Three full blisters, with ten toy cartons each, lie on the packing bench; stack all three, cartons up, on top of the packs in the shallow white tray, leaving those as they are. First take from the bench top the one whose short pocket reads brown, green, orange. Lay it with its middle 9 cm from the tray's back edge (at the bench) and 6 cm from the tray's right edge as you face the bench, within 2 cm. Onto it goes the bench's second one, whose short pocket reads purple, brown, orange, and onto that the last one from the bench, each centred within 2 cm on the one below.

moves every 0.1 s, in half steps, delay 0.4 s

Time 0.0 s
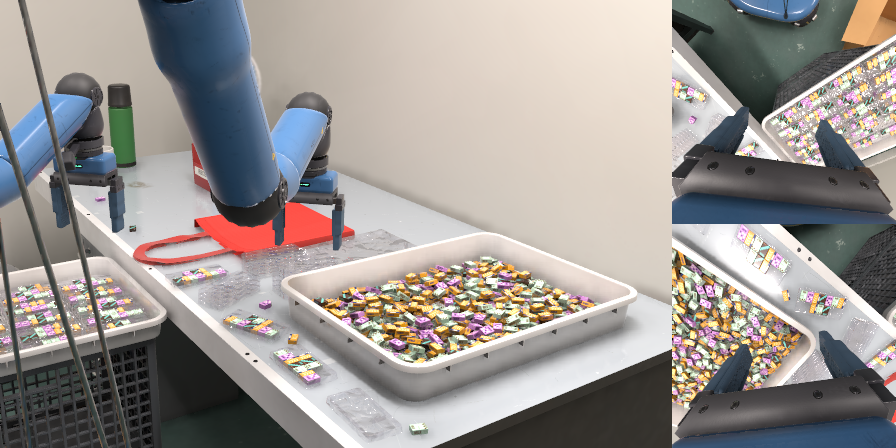C519 R492621573500600500402500520094e475573496 L395615574500600500402500520094e370581503

hold
R506494501 L504498500500504500500
R518488504 L512498499500510500500
R539476511 L522498501500518500500
R559462515 L530498502500524500497
R571452516 L538496500500528500500
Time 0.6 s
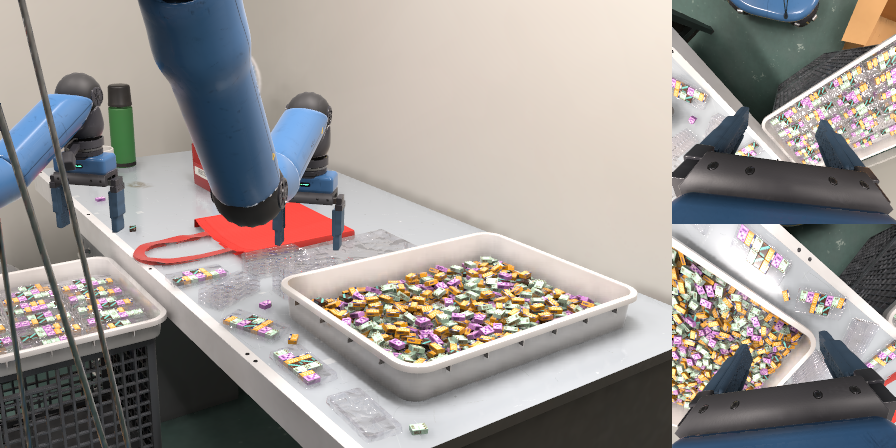C519 R493620574500600500402500520094e475573496 L396614574500600500402500522094e370581503

R577444517 L542494501500532500496
R578440519 L544494501500536500500
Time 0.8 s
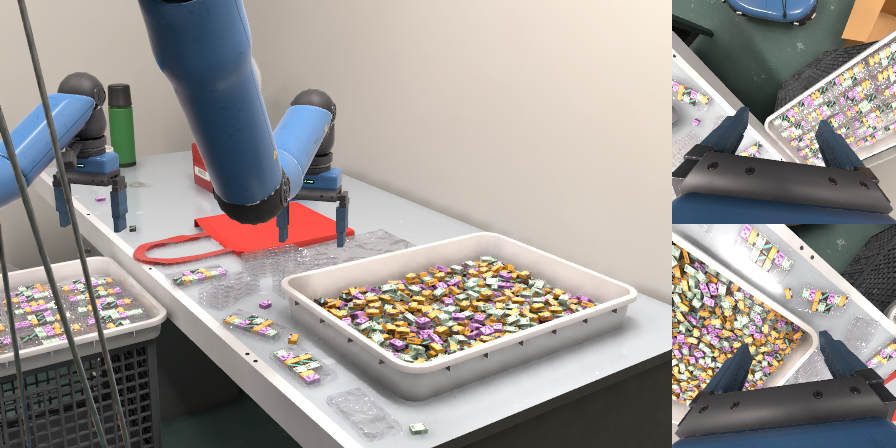C519 R496618575500600500402500520094e477572498 L398614574500600500404500527094e371580503

R576436519 L542494501500536500500
R573432517 L542494501500536498500
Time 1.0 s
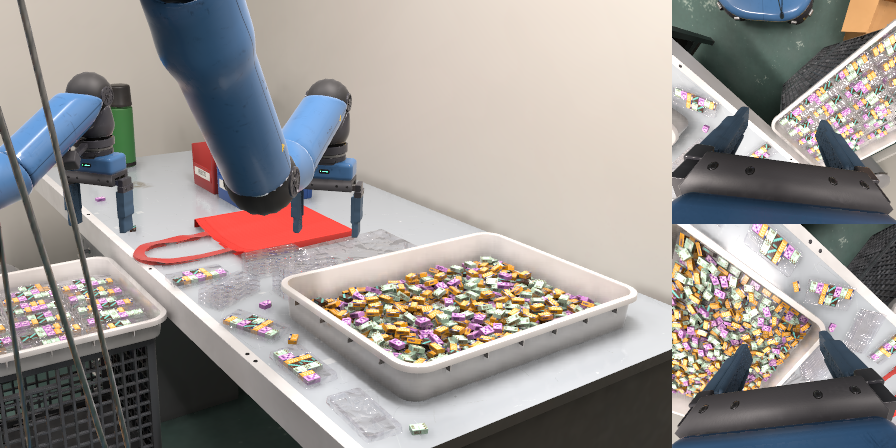C519 R504613576500600500402500520094e481568501 L402614575500600500407500537093e373580504

R571430516 L544496501500536498497
R568428518 L544496501500534500500
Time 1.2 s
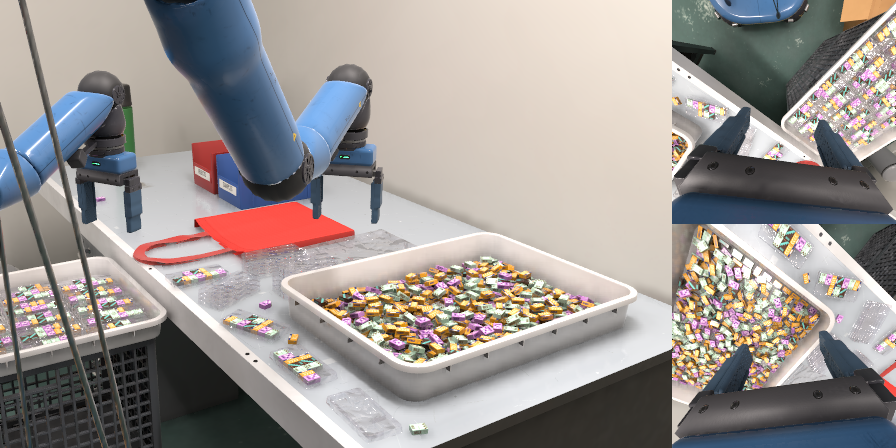C519 R513606579500600500402500520094e486564505 L407614575500600500413500550090e375579505

R567426516 L544494503500534500500
R565426516 L542494501500536500500
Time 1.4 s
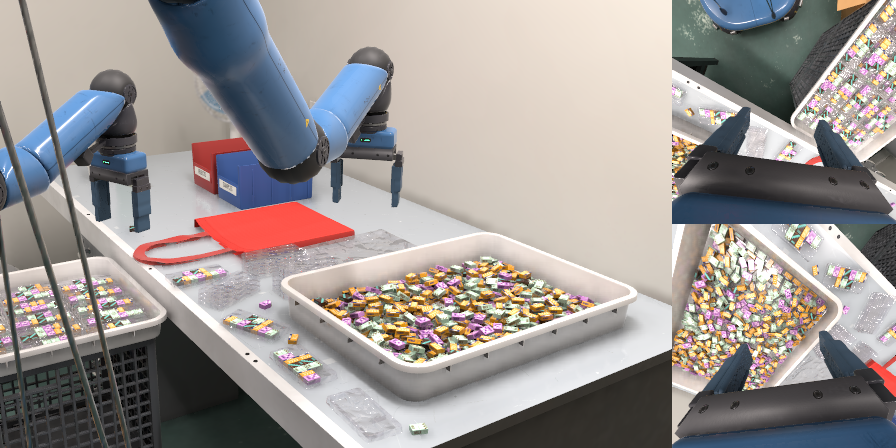C519 R521599581500600500402500520094e490558509 L412613575500600500421500562090e378578507

R563424515 L544494501500536500497
R561424515 L544496501500534500500
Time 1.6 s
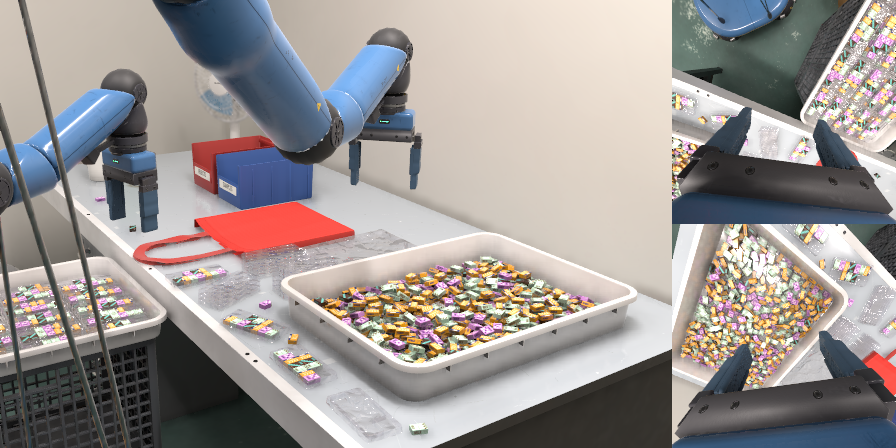C519 R529591583500600500402500520094e495552513 L417613575500600500430500572087e380576508

R557426513 L544494501500534498500
R543440509 L542494501500536498500
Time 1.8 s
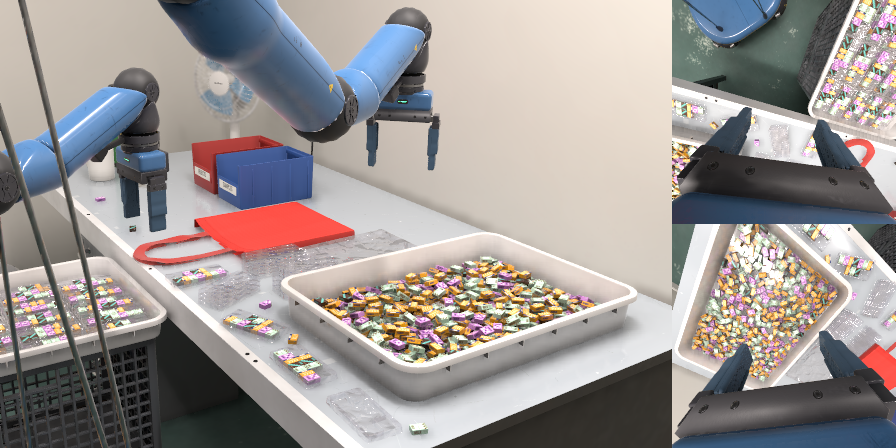C519 R538581585500600500402500520094e500545516 L423612575500600500444500583084e383575509

R527460507 L542494501502536500500
R516480504 L542496501500536500500
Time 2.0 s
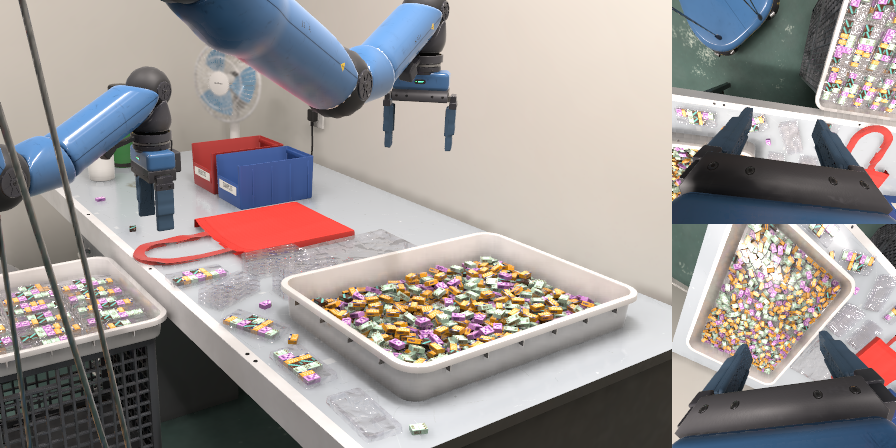C519 R543574586500600500402500520094e505536519 L427612576499600500452500588084e385573511

L544494503500534500496
L544494501500534498500
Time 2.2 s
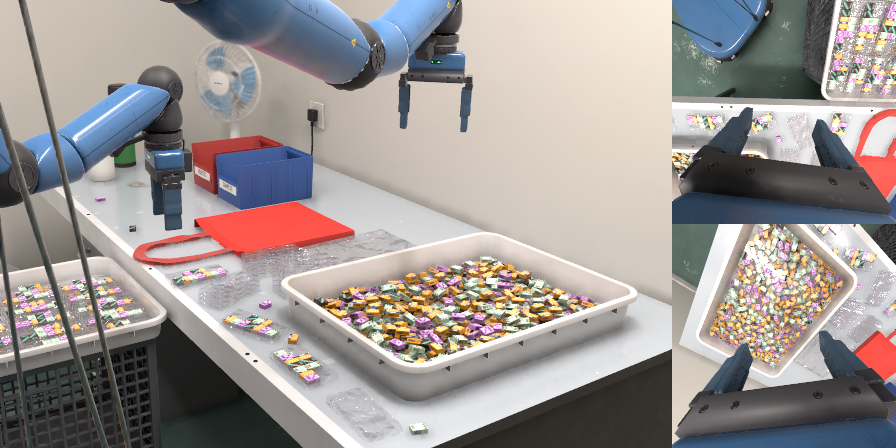C519 R548567587500600500402500520094e508528521 L431611576500600500465500594084e388572512

L544496501500536498495
L542496501500536500500
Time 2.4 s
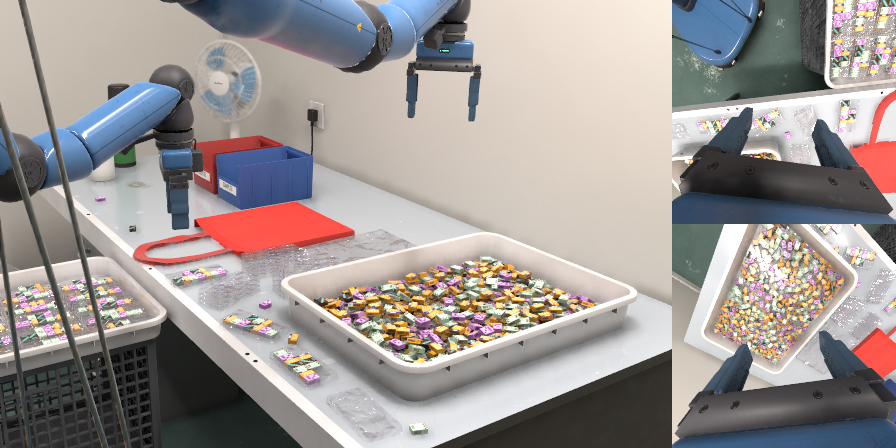C519 R550565588500600500402500520094e509524521 L437611576500600500482500598084e391570513

L544494501500536500500
L544494501502534500500
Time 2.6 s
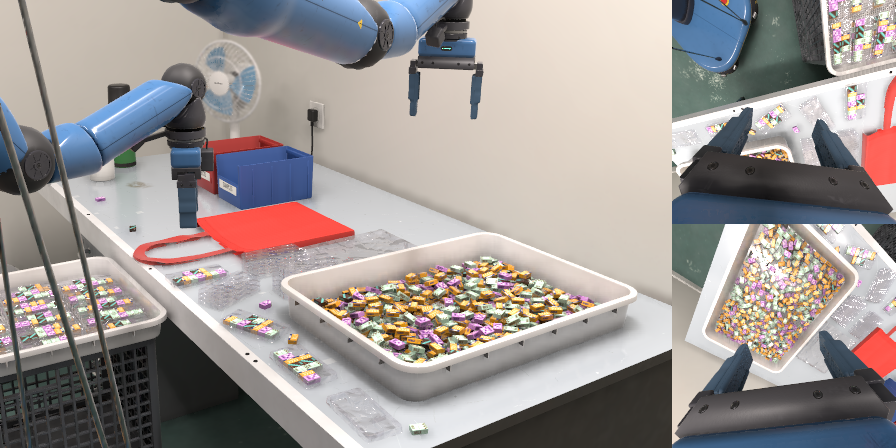C519 R550565588500600500402500520094e509524521 L442610576500600500495500600084e394568514

R500498500 L544494501502534500497
L542494501500534498500
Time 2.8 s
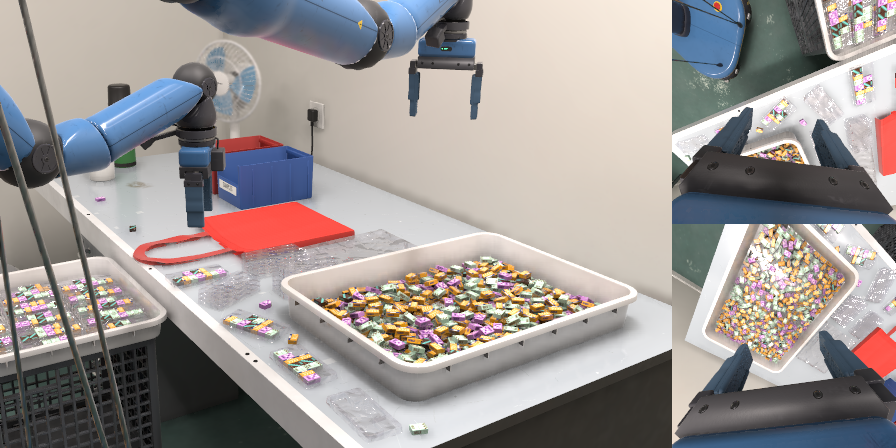C519 R550565588500600500402500520094e509524521 L446610576500600500506500600079e397565515

L542494503500534498500
L536496502500530500500
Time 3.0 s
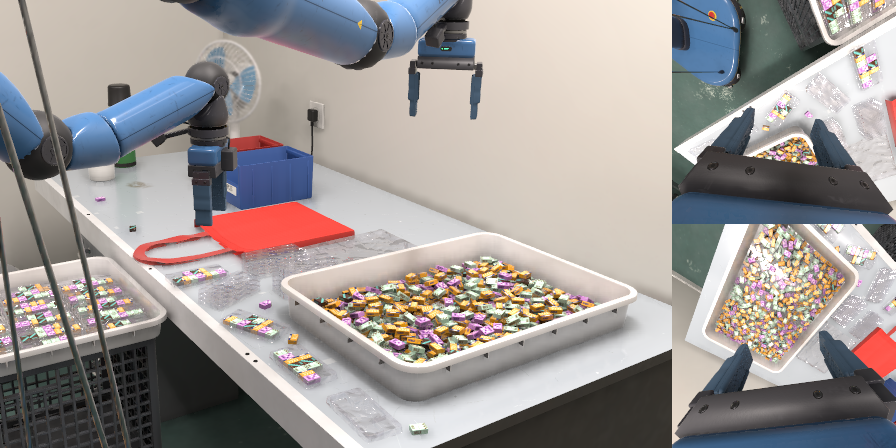C519 R550565588500600500402500520094e509524521 L451609577500600500519500598079e400562517

L528496501500524500500
L520496498500518500500
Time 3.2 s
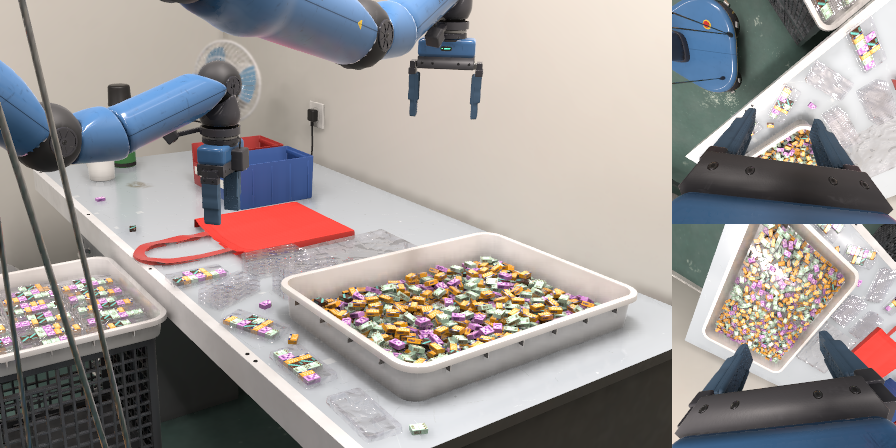C519 R550565588500600500402500520094e509524521 L457609577500600500536500593076e403560518

L516496500500514498500
L510498499500508498500
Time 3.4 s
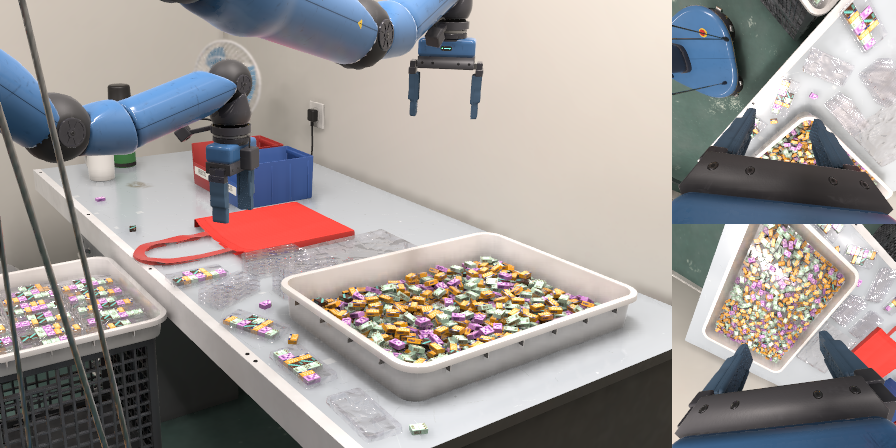C519 R550565588500600500402500520094e509524521 L460608577500600500544500590076e406556519

L504498500500504500500
hold
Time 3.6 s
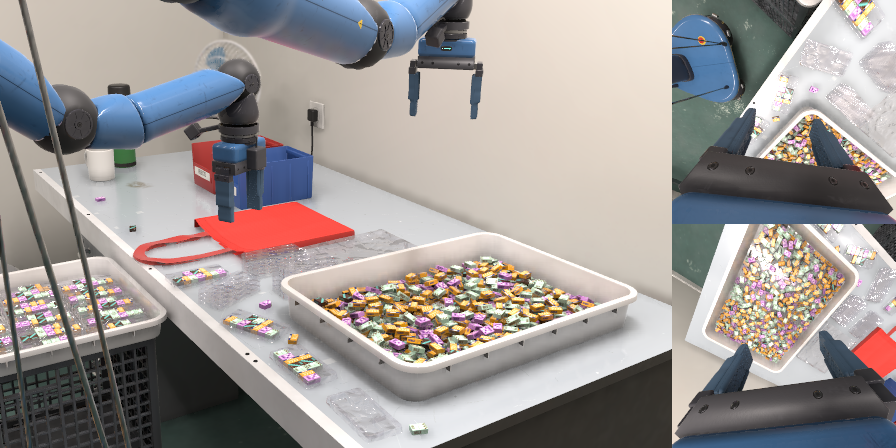C519 R550565588500600500402500520094e509524521 L463608577500600500551500586076e407554520

L500500500
hold
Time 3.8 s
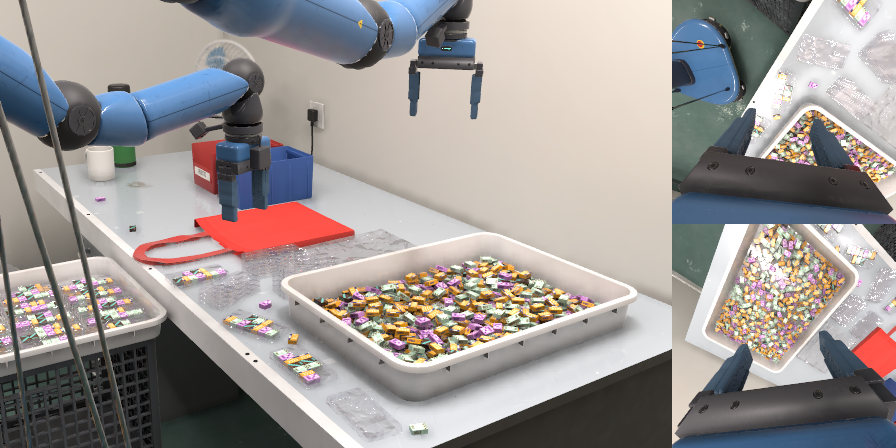C519 R550565588500600500402500520094e509524521 L464608577500600500554500584076e408554520

R498502500 L500502498
R498512498e500514500 L500510500e500514500
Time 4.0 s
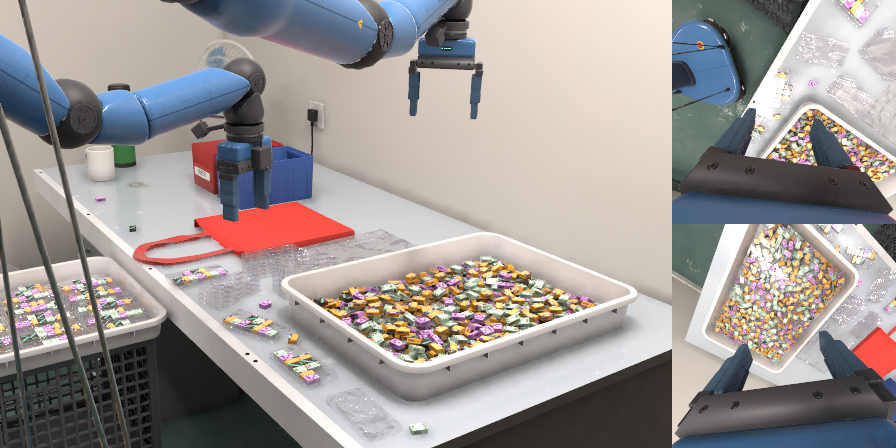C519 R550565588500600500402500520094e509524521 L464608577500600500554500584076e408553520

R500524498e500526500 L498524500e500528500
R500536500e500536500 L498536500e498538500
R500544502e500540500 L500544500e500540500
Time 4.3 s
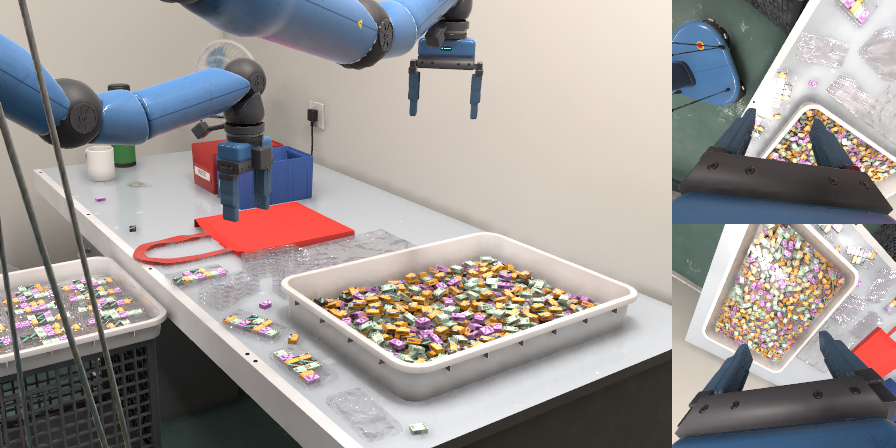C519 R550565588500600500402500520094e509524521 L464608577500600500554500584076e408553520

R500552500e498546498 L500552500e500542500
R500546498e500544498 L500546500e500542500
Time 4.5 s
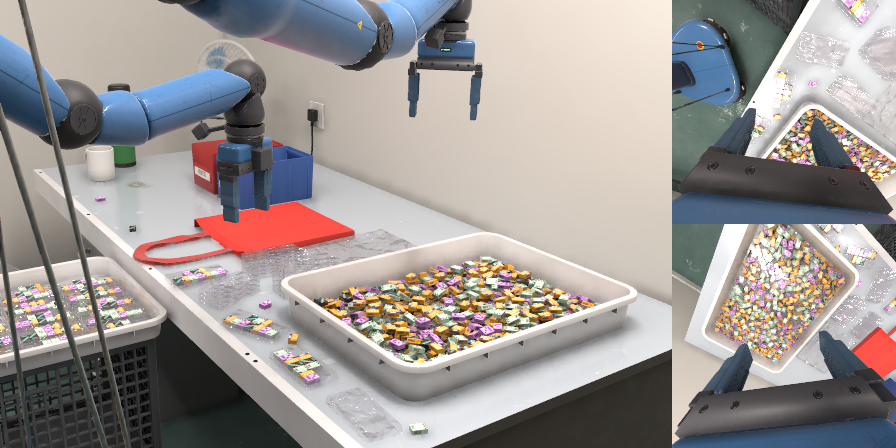C519 R550567588500600500402500520094e509527521 L464610577500600500554500584076e408556520

R500540498e500542500 L500538500e500540500
R500538500e500540500 L500538500e500540500
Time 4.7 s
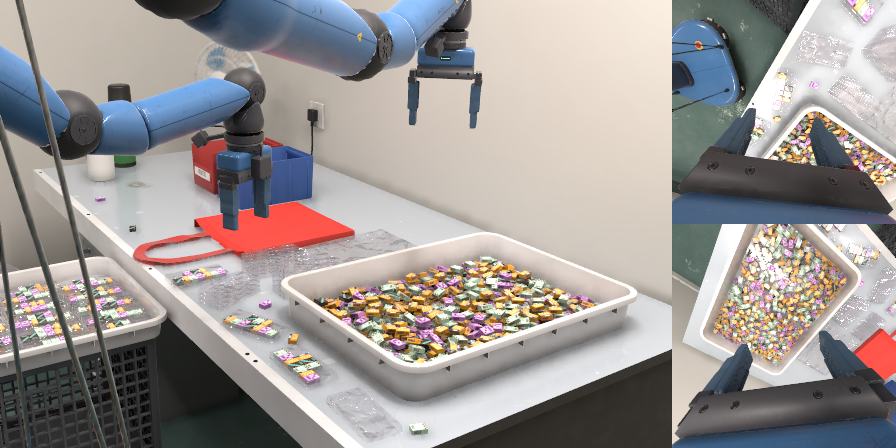C519 R550571588500600500402500520094e509532521 L464615577500600500554500584076e408561520

R498538500e500540500 L500540500e500542500
R498542500e500544500 L500542500e500544498
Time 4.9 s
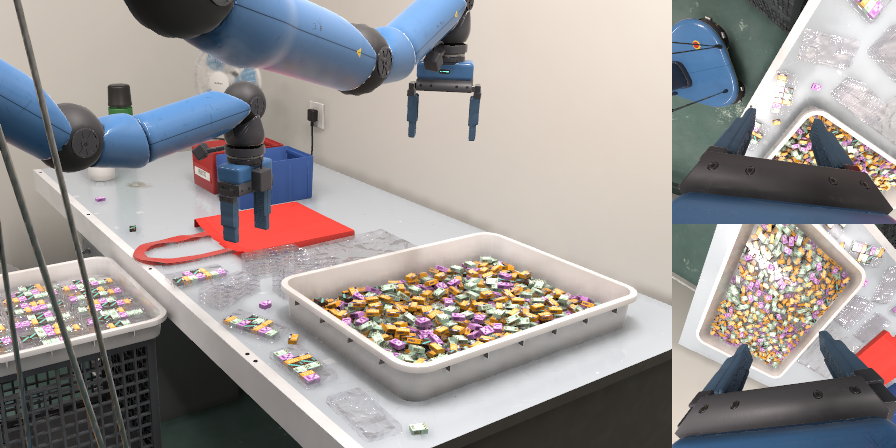C519 R550578588500600500402500520094e509537521 L464622577500600500554500584076e408565520

R500542500e500544500 L500542500e500544498
R500544500e500544500 L500544500e500544498
